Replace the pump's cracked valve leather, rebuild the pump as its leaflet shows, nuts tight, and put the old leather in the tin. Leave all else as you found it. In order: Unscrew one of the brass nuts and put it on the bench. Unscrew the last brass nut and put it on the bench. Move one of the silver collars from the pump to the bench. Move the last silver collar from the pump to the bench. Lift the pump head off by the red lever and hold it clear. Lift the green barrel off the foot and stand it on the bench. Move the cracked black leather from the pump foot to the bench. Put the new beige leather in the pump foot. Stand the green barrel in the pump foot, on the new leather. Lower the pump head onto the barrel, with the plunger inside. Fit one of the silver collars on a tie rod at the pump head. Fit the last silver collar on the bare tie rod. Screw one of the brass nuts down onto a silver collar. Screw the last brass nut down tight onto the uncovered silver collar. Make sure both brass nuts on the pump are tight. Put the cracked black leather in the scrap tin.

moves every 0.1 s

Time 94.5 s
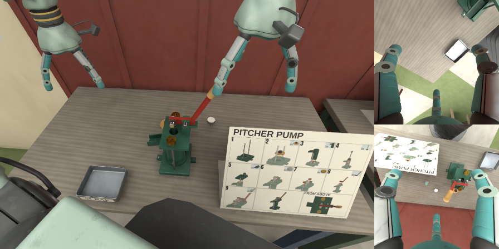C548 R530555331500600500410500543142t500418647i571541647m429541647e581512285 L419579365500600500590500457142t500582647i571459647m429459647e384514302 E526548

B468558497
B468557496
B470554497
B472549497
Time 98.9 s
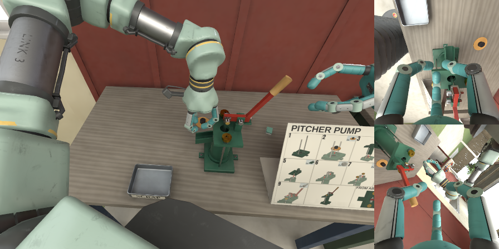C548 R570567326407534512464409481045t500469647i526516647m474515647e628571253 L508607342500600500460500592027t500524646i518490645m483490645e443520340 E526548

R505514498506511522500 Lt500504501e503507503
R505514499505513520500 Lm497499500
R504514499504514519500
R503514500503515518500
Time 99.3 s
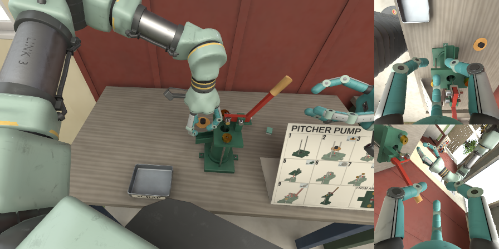C548 R572571327404510527484404478046t500469647i527515647m473515647e628587244 L509607342500600500458500591039t500528647i524486647m476486647e443522341 E526548

R502515500502517517500 L499499500
R501515500501518515500
R500514500500519513500
R499513500499519512500e486535472
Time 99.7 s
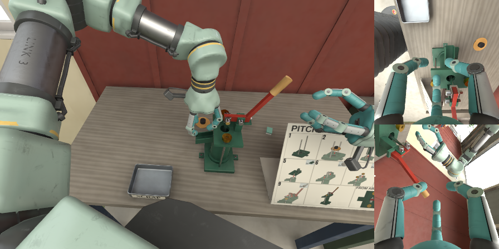C548 R574576328411492546498402479046t500469647i527515647m473515647e625600233 L509607343500600500459500591039t500528647i524486647m476486647e443522341 E526548

R499513500498519510500
R498513500497520509500
R498512500496520507500
R498511500496520506500
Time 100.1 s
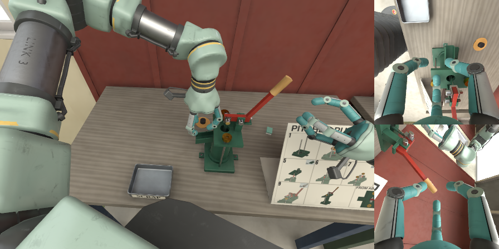C548 R574581329426485565504402482046t500469647i527515647m473515647e622609223 L509607343500600500459500591039t500528647i524486647m476486647e443522341 E526548

R498511500495519504500
R497510501494518503500
R497508501494516501500
R497505501495512501500
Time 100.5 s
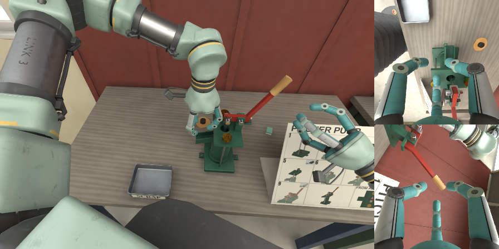C548 R574585330442487581505401488046t500469647i527515647m473515647e624607216 L509607343500600500459500591039t500528647i524486647m476486647e443522341 E526548

R496503501496509500500
R496502500496508500500
R496501499496508500500
R500502498496509500500
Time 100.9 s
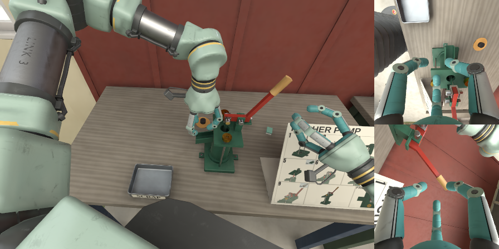C548 R573586331450491586504400492046t500469647i527515647m473515647e634590217 L509607343500600500459500591039t500528647i524486647m476486647e443522341 E526548

R501505498495509499500
R500506499494510498500
R498506500493510498500
R498506501492511497500
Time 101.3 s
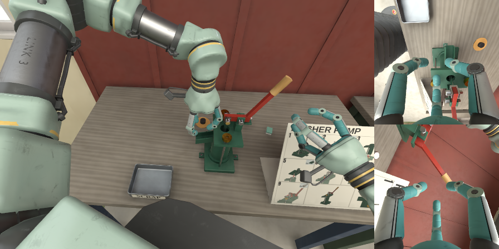C548 R573588331461497592502400497046t500469647i527515647m473515647e638577221 L509607343500600500459500591039t500528647i524486647m476486647e443522341 E526548

R497506501491511497500
R497504501491511496500
R497503500491510496500e500482520
R498502499493508497500
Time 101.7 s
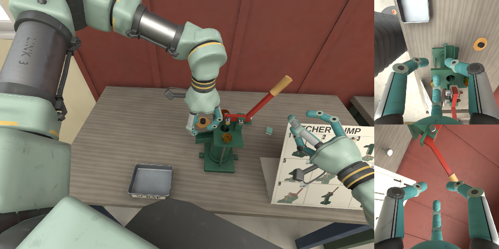C548 R573590331473507596499400507046t500469647i527515647m473515647e638571227 L509607343500600500459500591039t500528647i524486647m476486647e443522341 E526548

R498501499495505498500
hold
hold
R499498499
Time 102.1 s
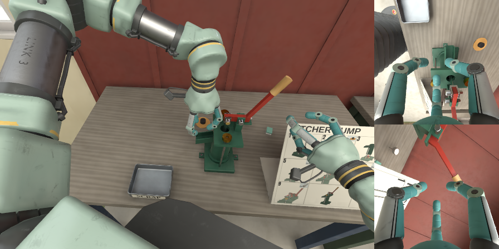C548 R573591331477512597497401512046t500469647i527515647m473515647e638569229 L509607343500600500459500591039t500528647i524486647m476486647e443522341 E526548

hold
hold
hold
R498497498 L498498498
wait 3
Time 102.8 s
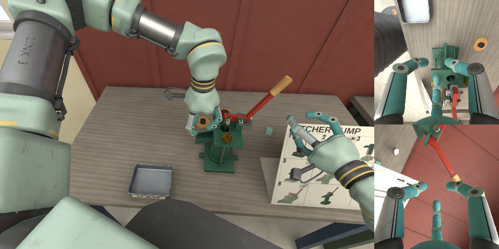C548 R573591331477512597497401512046t500469647i527515647m473515647e638569229 L509607343500600500459500591039t500528647i524486647m476486647e443522341 E526548

L486501496
L471504494
L452508491
R498498499 L441510489
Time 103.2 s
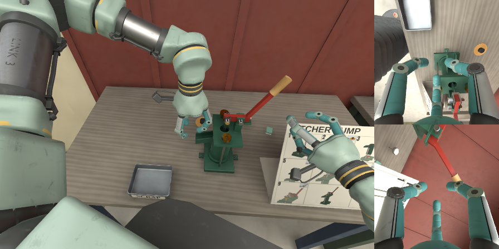C548 R573591331477512597497401512046t500469647i527515647m473515647e638569229 L498609341500600500459500591039t500528647i524486647m476486647e435522340 E526548

L434511488e444503485
L433512488e441508482
L434512488e439513478
L434512488e436519474
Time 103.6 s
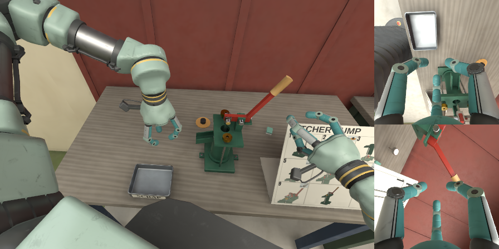C548 R573590331477512597497401512046t500469647i527515647m473515647e639568229 L476613337501600500459500591039t500528647i524486647m476486647e415524334 E526548

L434512488e437523469
L434511488500499501500
L433511487
L434511487
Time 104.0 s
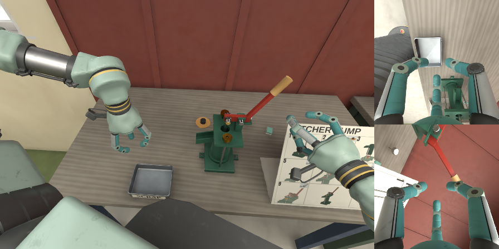C548 R573591331477512597497401512046t500469647i527515647m473515647e639569229 L454618333501600500458500591039t500528647i524486647m476486647e392533321 E526548

L436511488
L440511489
L441511489e460596433
L440512488e472587431
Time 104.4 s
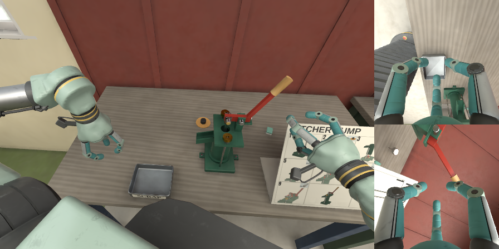C548 R573591331477512597497401512046t500469647i527515647m473515647e639569230 L434622330502600500458500591039t500528647i524486647m476486647e373559299 E526548

L440511488
L448508490
L480501498
L518493507
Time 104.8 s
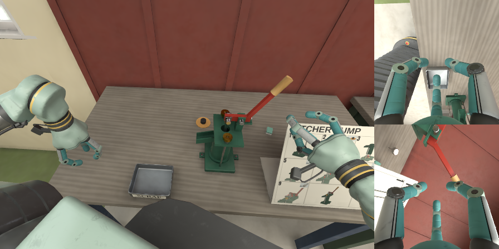C548 R573590332477512597497401512046t500469647i527515647m473515647e639569230 L420625327501600500458500591039t500528647i524486647m476486647e368575280 E526548

L546488513
L554486514
L551486512e528411566
L551485511e542400565
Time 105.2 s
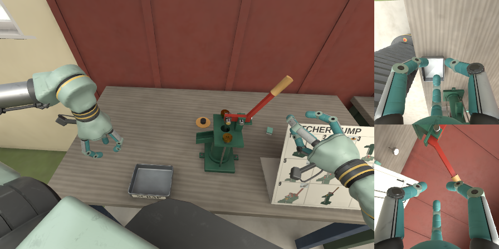C548 R573591332477512597497401512046t500469647i527515647m473515647e639568229 L437621332499600500458499591039t500528647i524486647m476486647e373557299 E526548

L555485510e553410562
L562485511e565434560
L566485513
L568485514
